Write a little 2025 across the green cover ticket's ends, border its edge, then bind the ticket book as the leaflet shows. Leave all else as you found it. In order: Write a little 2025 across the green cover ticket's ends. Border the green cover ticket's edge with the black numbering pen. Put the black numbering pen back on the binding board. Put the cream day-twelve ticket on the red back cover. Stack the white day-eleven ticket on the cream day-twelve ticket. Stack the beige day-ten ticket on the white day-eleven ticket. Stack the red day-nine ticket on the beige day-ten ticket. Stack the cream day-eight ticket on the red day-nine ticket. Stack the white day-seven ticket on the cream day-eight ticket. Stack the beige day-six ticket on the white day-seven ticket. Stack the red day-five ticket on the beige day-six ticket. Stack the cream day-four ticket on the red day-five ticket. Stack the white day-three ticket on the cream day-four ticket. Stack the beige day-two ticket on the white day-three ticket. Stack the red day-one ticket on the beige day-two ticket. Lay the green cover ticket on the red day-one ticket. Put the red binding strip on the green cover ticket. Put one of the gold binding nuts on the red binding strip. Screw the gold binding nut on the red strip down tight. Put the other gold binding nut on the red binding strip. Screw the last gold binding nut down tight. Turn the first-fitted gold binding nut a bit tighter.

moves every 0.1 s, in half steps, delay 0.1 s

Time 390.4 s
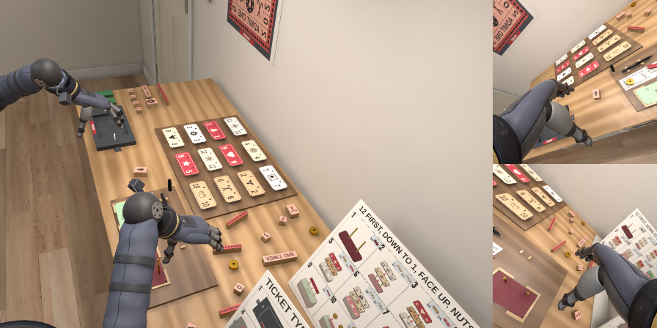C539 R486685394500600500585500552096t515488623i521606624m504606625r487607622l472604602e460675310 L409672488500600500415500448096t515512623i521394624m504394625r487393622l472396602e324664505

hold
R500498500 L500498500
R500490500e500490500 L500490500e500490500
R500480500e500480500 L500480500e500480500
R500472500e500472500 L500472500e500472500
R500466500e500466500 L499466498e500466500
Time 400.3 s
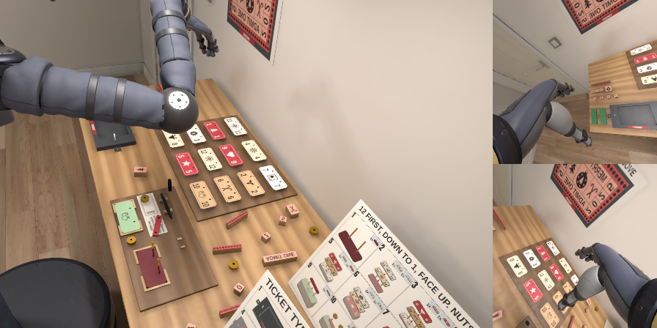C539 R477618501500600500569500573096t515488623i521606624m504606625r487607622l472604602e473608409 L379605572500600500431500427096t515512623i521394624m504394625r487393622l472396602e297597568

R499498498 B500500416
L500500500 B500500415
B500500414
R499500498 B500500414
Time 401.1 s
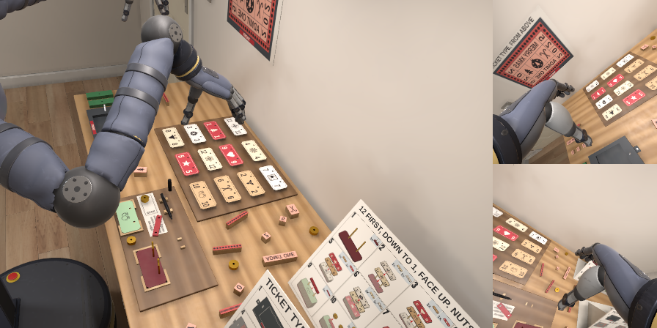C539 R493618424500600500596500529096t515488623i521606624m504606625r487607622l472604602e443608346 L442605535500600500404500471096t515512623i521394624m504394625r487393622l472396602e368597572

B500500421
B500500424
B500500426
B500500429
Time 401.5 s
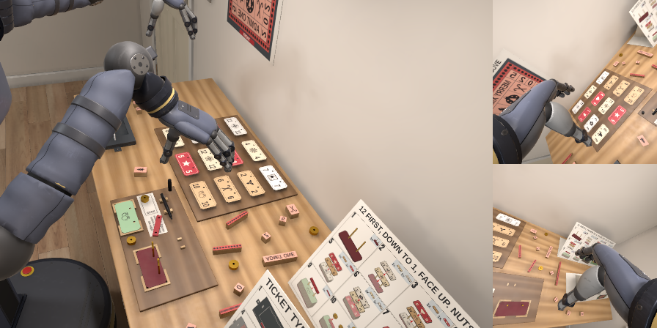C539 R486618388500600500600500506096t515488623i521606624m504606625r487607622l472604602e420608325 L463605508500600500400500494096t515512623i521394624m504394625r487393622l472396602e400597561

B500500433
B500500437
R499498503 B500500441
L499500503 B500500445
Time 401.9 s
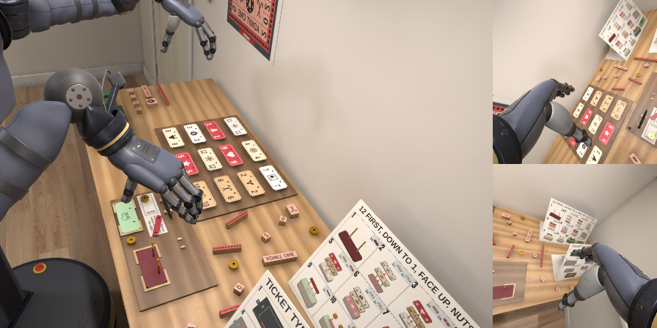C539 R473618360500600500599500485096t515488623i521606624m504606625r487607622l472604602e397608311 L475605482500600500401500515096t515512623i521394624m504394625r487393622l472396602e423597547

B500500450
R501500502 B500500455
B500500460
L499500503 B500500465
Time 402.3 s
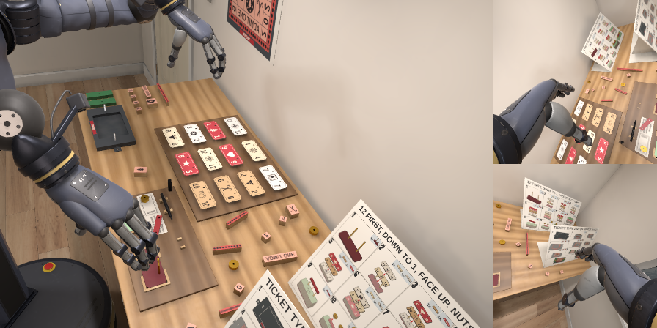C539 R461618341500600500596500471096t515488623i521606624m504606625r487607622l472604602e379608305 L481605461500600500404500529096t515512623i521394624m504394625r487393622l472396602e438597534

B500500471
B500500476
B500500481
R501500502 B500500487
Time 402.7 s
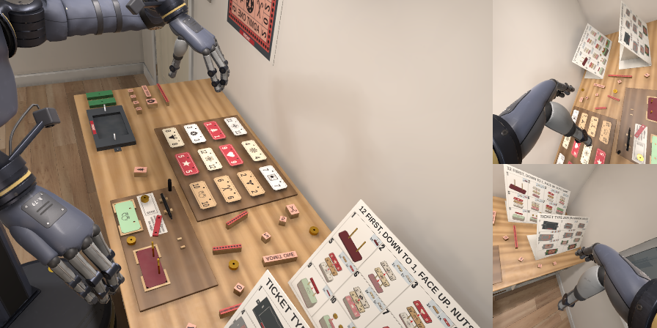C539 R453618331500600500593500463096t515488623i521606624m504606625r487607622l472604602e369608302 L482605449500600500407500537096t515512623i521394624m504394625r487393622l472396602e445597527

L499500503 B500500494
hold
hold
R501498502
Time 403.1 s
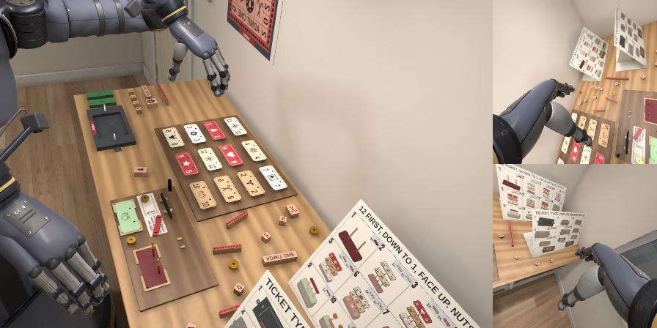C539 R451618329500600500592500461096t515488623i521606624m504606625r487607622l472604602e368608302 L482605447500600500408500539096t515512623i521394624m504394625r487393622l472396602e446597526

hold
hold
hold
hold
Li501500500r500507501l500501501
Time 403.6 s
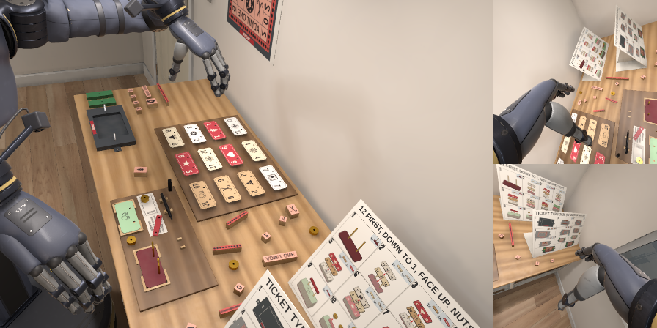C539 R451618330500600500592500461096t515488623i521606624m504606625r487607622l472604602e368608302 L482605447500600500408500539096t515512623i521394624m504394625r487393622l472396602e446597526

Li502500500m501500500r500533498l501518507
Lm502500500r501562474l505549500
Li502500500r502556453l507563474
Lr500531450l505544454
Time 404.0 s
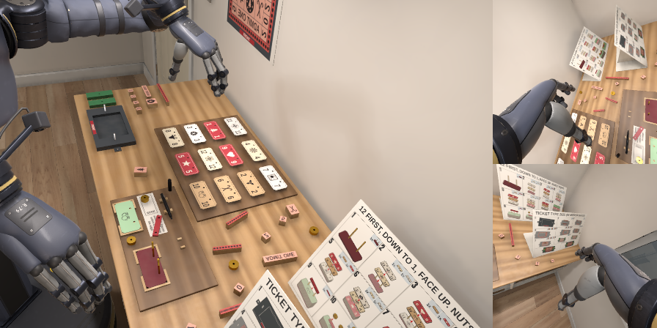C539 R451618330500600500592500461096t515488623i521606624m504606625r487607622l472604602e368608302 L482605447500600500408500539096t515512623i523394624m506394625r489453598l477444602e446597526

Lr501508472l501517459
Lr501501488l500500479
Lr501500495l501500496
L496510501500498500500t500493501i500510501m500508500l501500497
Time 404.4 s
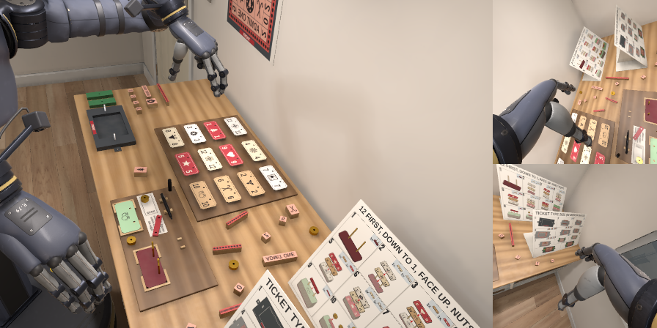C539 R451618330500600500592500461096t515488623i521606624m504606625r487607622l472604602e368608302 L482605447500600500408500539096t515512623i524395624m506394625r490460568l478461561e446597526

L491530503500492500500t500488501i500515501m500512500
L486552507500484500500t500488501i500514500m500512500
L481574511500478500500t500487500i500511500m500512500
L477588513500474500500t500487500i500512500m500512500
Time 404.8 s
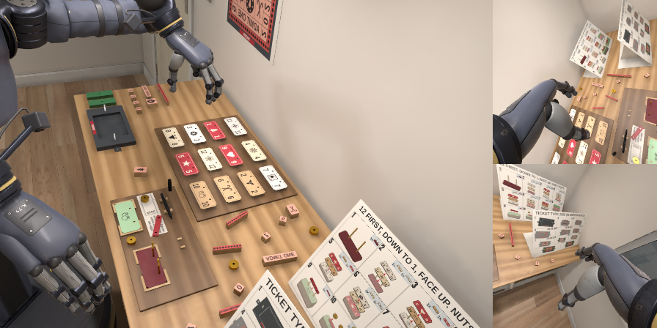C539 R451618330500600500592500461096t515488623i521606624m504606625r487607622l472604602e368608302 L480616449500600500404500528074t515499624i524411625m506407625r490460566l479461560e444600529

L474594511500472500500t500487500i500513500m500512500
L474596511500472500500t500488500i500512500m500512500
L472598512500472500500t500489500i500512500m500512500
L472598512500472500500t500490500i500511500m500512500
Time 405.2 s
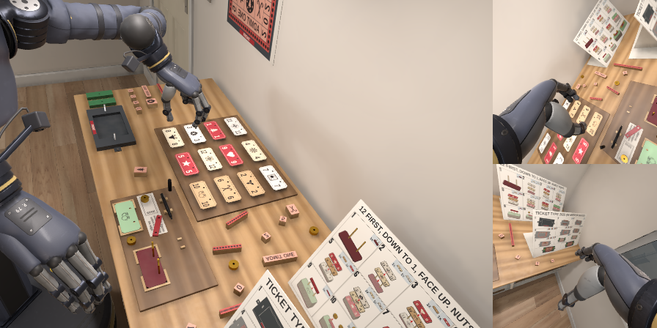C539 R451618330500600500592500461096t515488623i521606624m504606625r487607622l472604602e368608302 L474637451500600500400500507044t515483624i524427625m506423625r490460566l479461559e440607532

L474596511500472500500t500491500i500505500m500512500e491532499
L474596511500472500500t500491500i500504500m500505500e493534492
L472598512500470500500t500497500m500504500e493540492
L472598512500470500500t500496500
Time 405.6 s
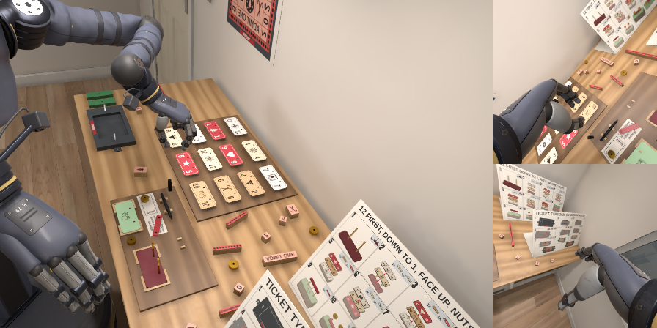C539 R451618330500600500592500461096t515488623i521606624m504606625r487607622l472604602e368608302 L468659454500600499401500485025t515474624i524434626m506433625r490460566l479461559e438615531

L475596513502472499500t500497499i500503499m500504499
L475596513503474501500t500498500i500501500m500501500
L476594511500474500500
L480590509500478500500
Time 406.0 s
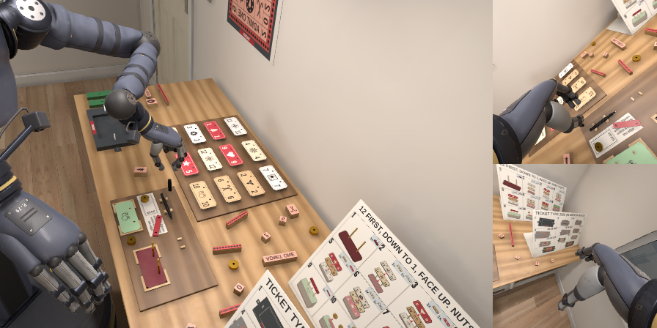C539 R451618330500600500592500461096t515488623i521606624m504606625r487607622l472604602e368608302 L463680457500600500406500465021t515472624i524435625m506435625r490460566l479461559e435626528

L486584507500484500500e489532487
L491576503500490500500
L494568502
L496562501500498500500
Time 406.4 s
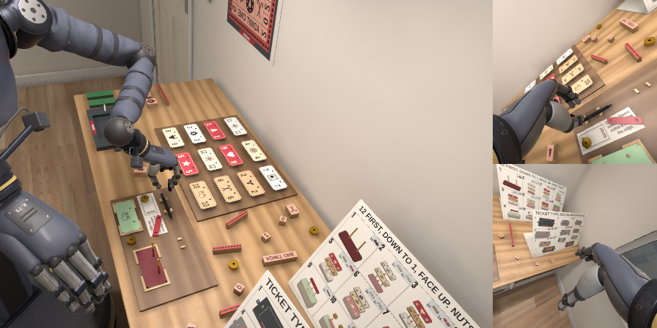C539 R451618330500600500592500461096t515488623i521606624m504606625r487607622l472604602e368608302 L460697458500600500410500457022t515472624i524435625m506435625r490460566l479461559e432633526

L500554500
L500540500
L500518500
L500504500
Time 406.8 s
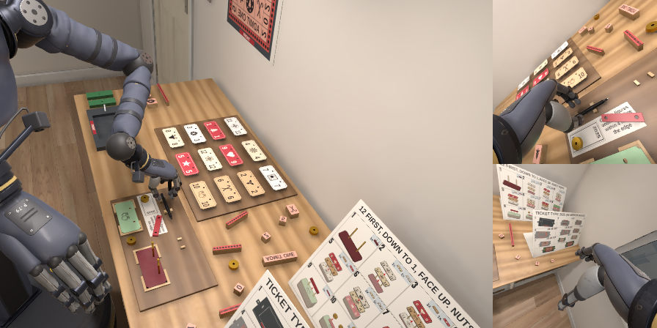C539 R451618330500600500592500461096t515488623i521606624m504606625r487607622l472604602e368608302 L460706458500600500410500457022t515472624i524435625m506435625r490460566l479461559e431636525

hold
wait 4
L498514501
L498528501
L498532501500502500500
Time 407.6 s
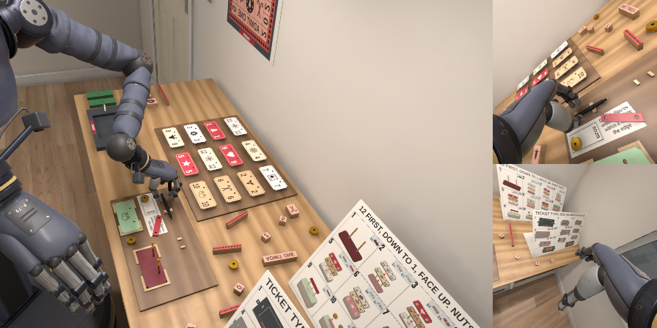C539 R451618330500600500592500461096t515488623i521606624m504606625r487607622l472604602e368608302 L460708458500600500410500457022t515472624i524435625m506435625r490460566l479461559e430638524

L498528501
L498516501
hold
L500500500
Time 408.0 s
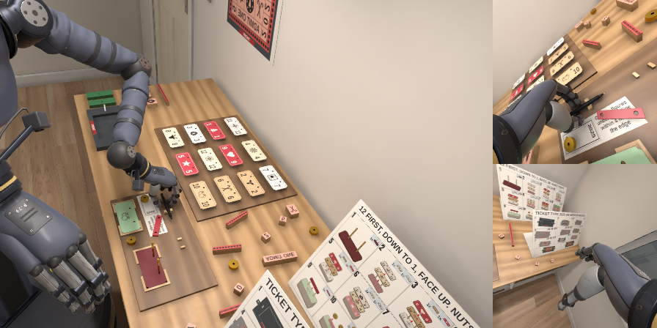C539 R451618330500600500592500461096t515488623i521606624m504606625r487607622l472604602e368608302 L460713458500600500409500458022t515472624i524435625m506435625r490460566l479461559e429639524

hold
Lt500496500i500505500m500504500
Lt500495500m500505500
Lt500495500i500506500m500505500
Lt500495500i500506500m500505500
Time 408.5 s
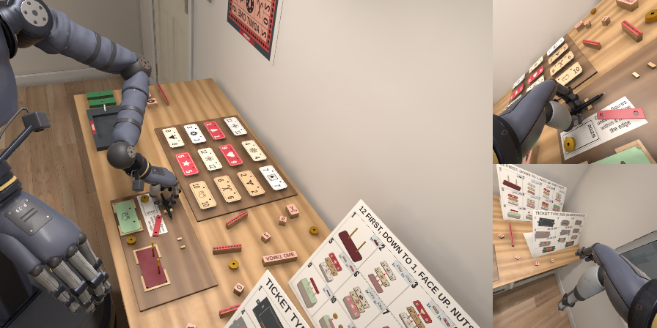C539 R451618330500600500592500461096t515488623i521606624m504606625r487607622l472604602e368608302 L460713458500600500409500458013t515467624i524440626m506439625r490460566l479461559e429639524

Lt500496500i500506500m500505500
Lt500495500i500501500m500505500
Lt500499500i499502499m500501499
Lt500492498i499506498m500504498r500500499l500500499
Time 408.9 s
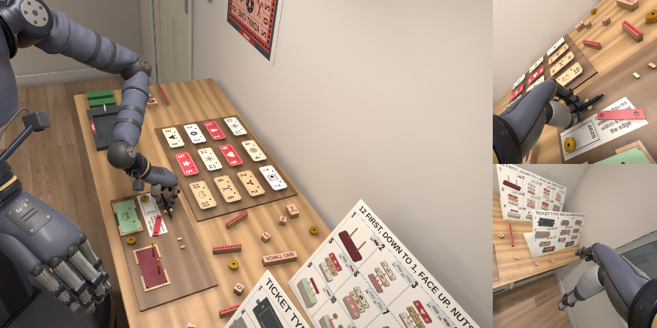C539 R451618330500600500592500461096t515488623i521606624m504606625r487607622l472604602e368608302 L460713458500600500409500458008t515465625i524442626m506442626r490460566l479461559e430639524

Lt501485495i498510497m500507496r500500497l500500497
Lt502480492i498513496m500510495l501500497
Lr500500497
Lt502480492i497513495m499511495r500500497l501499497
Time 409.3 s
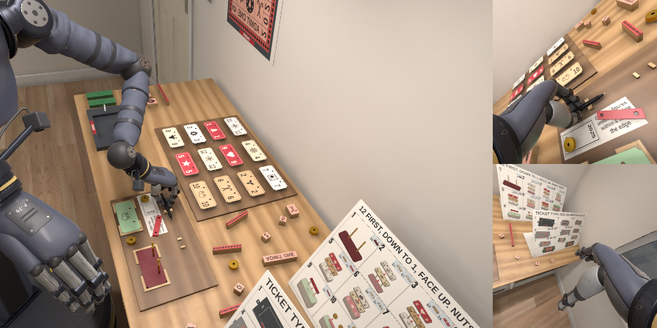C539 R451618330500600500592500461096t515488623i521606624m504606625r487607622l472604602e368608302 L460713458500600500409500458005t515463624i525443626m507443625r490460563l479461557e429639524

hold
Lr500500497
Lr500500497l500500498
Ll501501502
Li498510496l501501502
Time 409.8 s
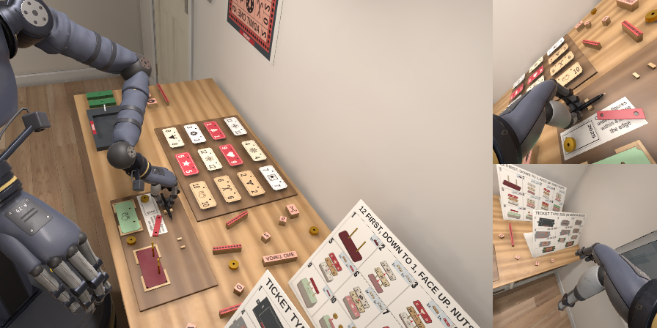C539 R451618330500600500592500461096t515488623i521606624m504606625r487607622l472604602e368608302 L460713458500600500409500458005t515463624i524443626m506443625r490460559l479460554e429639524

hold
Ll501501502
hold
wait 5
L500480500e509488501
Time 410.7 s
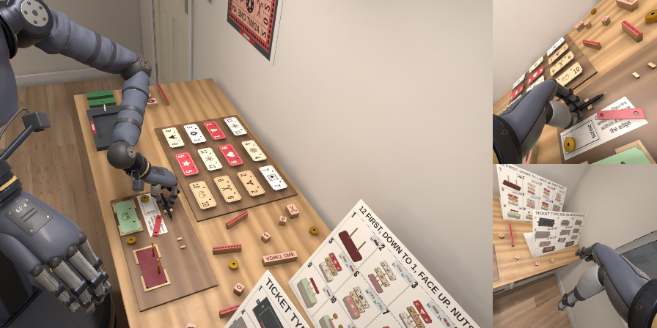C539 R451618330500600500592500461096t515488623i521606624m504606625r487607622l472604602e368608302 L460713458500600500409500458005t515463624i524443626m506443625r491460559l480462557e429639524

L499460498503502501500
L498456494507510502500
L495464491512520504500
L493478487517526507500
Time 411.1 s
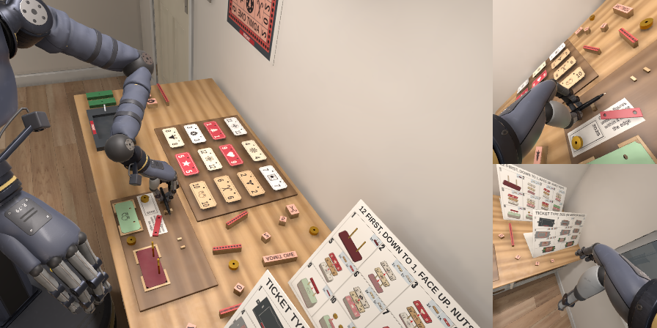C539 R451618330500600500592500461096t515488623i521606624m504606625r487607622l472604602e368608302 L459704457498600505406500465005t515463624i524443626m506443625r491460559l480462557e432636524

L492490484519530506500
L491496482521532505500
L491496482520532503500
L490496483522532503500
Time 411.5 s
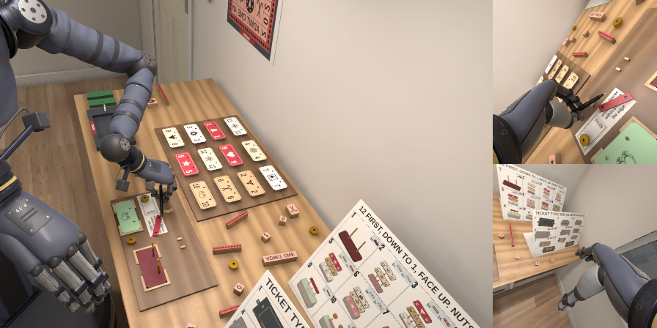C539 R451618330500600500592500461096t515488623i521606624m504606625r487607622l472604602e368608302 L457703454498598521401500488005t515463624i524443626m506443625r491460559l480462557e435636520

L488496483522532501500
L488498485521532499500e517498477
L490498484521532499500
L488496483520532497500
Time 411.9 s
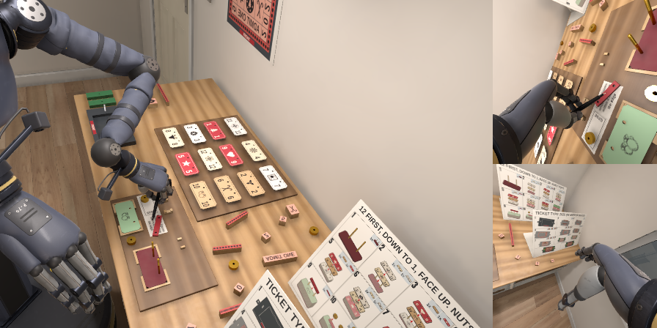C539 R451618330500600500592500461096t515488623i521606624m504606625r487607622l472604602e368608302 L455702451505593536401500512005t515463624i524443626m506443625r491460559l480462557e439636514

L486496484520532497500
L488498483520532495500
L488498485519530493500
L486498486520530491500
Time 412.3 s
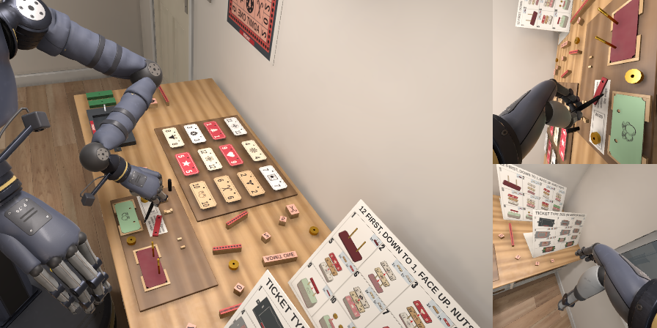C539 R451618330500600500592500461096t515488623i521606624m504606625r487607622l472604602e368608302 L453701448518586547407500536005t515463624i524443626m506443625r491460559l480462557e441637509

L486498486520532491500
L487498488518530491500e512496479
L490498491514526491500
L494498494509516495500
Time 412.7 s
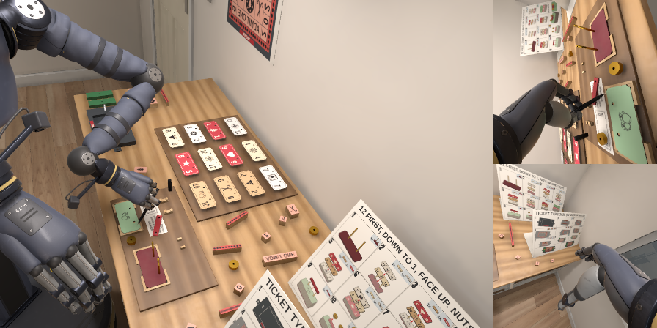C539 R451618330500600500592500461096t515488623i521606624m504606625r487607622l472604602e368608302 L451700445536577552417500556005t515463624i524443626m506443625r491460559l480462557e443637505

hold
L500500500
hold
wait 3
L501504502
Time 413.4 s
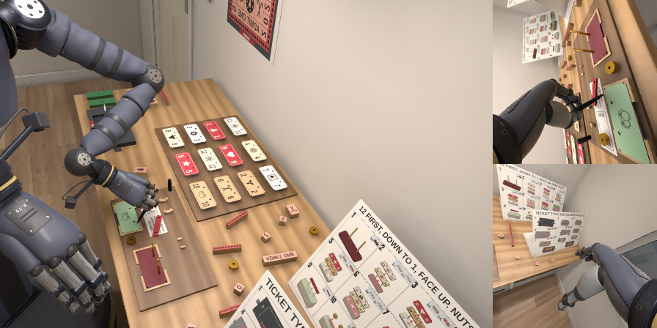C539 R451618330500600500592500461096t515488623i521606624m504606625r487607622l472604602e368608302 L451700445537576553418500558005t515463624i524443626m506443625r491460559l480462557e443637504

L501510502
L499512503
L499510503
hold
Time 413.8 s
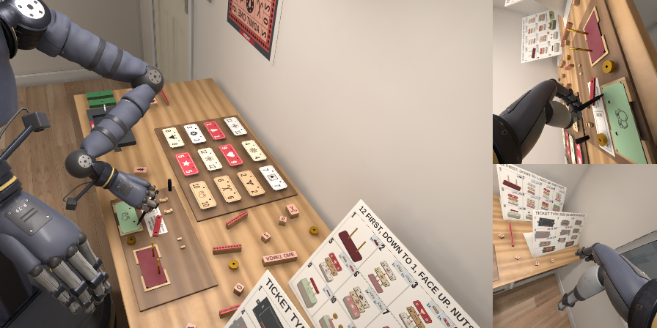C539 R451618330500600500592500461096t515488623i521606624m504606625r487607622l472604602e368608302 L451702445537576553418500558005t515463624i524443626m506443625r491460559l480462557e442638505

hold
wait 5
L499500498
L499500496
L497500497
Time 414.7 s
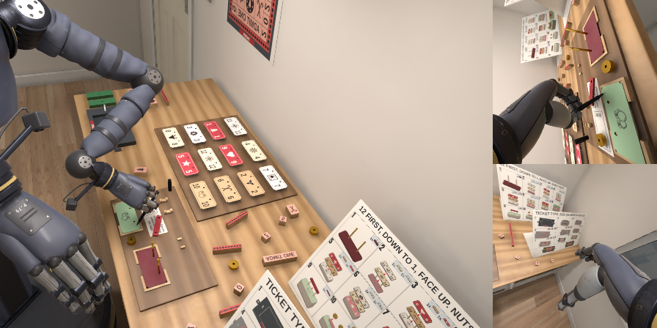C539 R451618330500600500592500461096t515488623i521606624m504606625r487607622l472604602e368608302 L451702445537577553418500558005t515463624i524443626m506443625r491460559l480462557e442638504

L495500498
L496500499
L496500501
L497500503
